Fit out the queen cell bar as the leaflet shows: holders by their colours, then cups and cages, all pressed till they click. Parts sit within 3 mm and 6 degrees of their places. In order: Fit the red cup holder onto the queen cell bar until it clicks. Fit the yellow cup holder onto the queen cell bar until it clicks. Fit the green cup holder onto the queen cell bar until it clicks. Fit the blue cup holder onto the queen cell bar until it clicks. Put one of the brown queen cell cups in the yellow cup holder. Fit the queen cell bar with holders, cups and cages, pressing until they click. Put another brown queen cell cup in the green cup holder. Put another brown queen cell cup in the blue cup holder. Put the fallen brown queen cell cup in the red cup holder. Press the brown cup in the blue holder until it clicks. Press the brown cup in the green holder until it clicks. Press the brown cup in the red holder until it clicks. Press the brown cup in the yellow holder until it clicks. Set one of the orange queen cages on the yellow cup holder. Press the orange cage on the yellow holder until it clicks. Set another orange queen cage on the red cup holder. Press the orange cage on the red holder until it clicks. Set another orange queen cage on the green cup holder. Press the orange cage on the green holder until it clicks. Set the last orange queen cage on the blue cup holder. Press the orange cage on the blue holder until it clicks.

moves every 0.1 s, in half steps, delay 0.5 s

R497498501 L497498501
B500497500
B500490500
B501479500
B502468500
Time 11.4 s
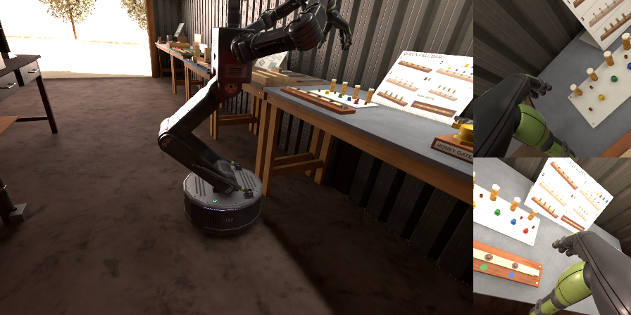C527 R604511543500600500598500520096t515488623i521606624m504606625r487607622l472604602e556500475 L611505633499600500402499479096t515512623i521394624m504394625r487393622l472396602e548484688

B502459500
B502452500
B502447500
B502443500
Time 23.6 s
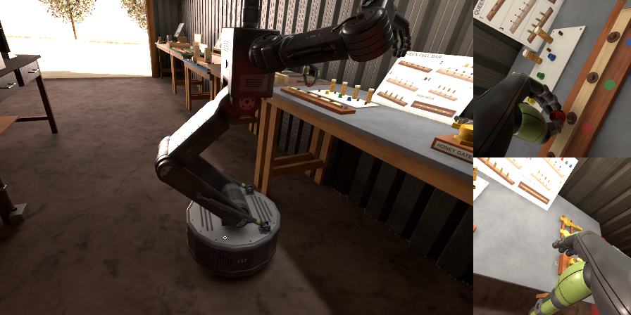C527 R621511473500600500598500520096t515488623i521606624m504606625r487607622l472604602e574500405 L602559592506598517400505508013t515467624i524441625m506439626r490458560l479460555e531511650

L497510501r500499498
L497512501
L499514502
L499518502t501483495m500510496
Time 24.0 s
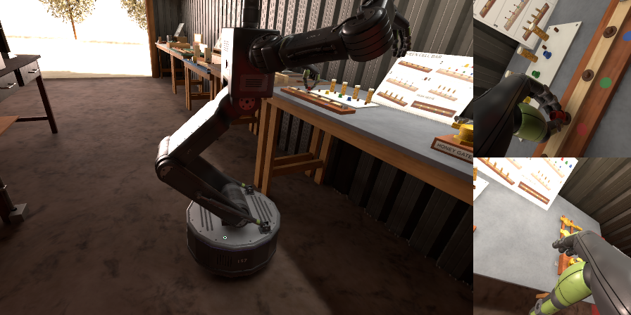C527 R622511473500600500598500520096t515488623i521606624m504606625r487607622l472604602e574500405 L602564592505598517400504508011t515466624i524441625m507439626r490458559l478459553e533513650

L499524502t501481494i499505499m499511496
L499530502t501479492i499506498m499511495
L498532504499500502500
L498530504t503478492i499506498m500510497
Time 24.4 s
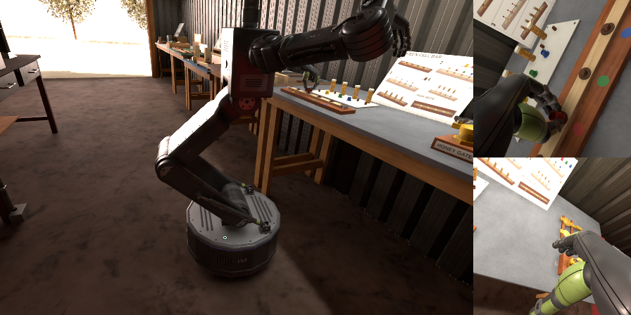C527 R621511473500600500598500520096t515488623i521606624m504606625r487607622l472604602e574500405 L602566591506598517400504508010t515466624i523442624m506440625r490457556l478458551e533514650

L499522502
L498512504
L498504504
L499498502
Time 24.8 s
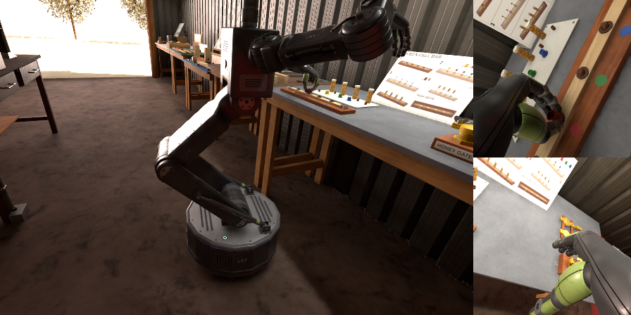C527 R621511473500600500598500520096t515488623i521606624m504606625r487607622l472604602e574500405 L602568591507598518400505508009t515467624i523444624m505441624r490457556l478458551e533515650

L499494502
L499492502
Lt501483494i499505498m500510496
Lt501481493i498507497m500511495
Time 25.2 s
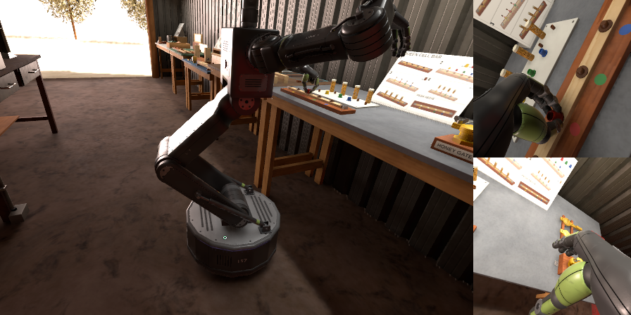C527 R621511473500600500598500520096t515488623i521606624m504606625r487607622l472604602e574500405 L602568591506598517400505508009t515466624i523444624m505440625r490457556l478458551e533516650

Lt501480493m500512495
L500496500t501477491i498509496m500513494
Lt502475490i498510496m500514493
L500498500
L500506500
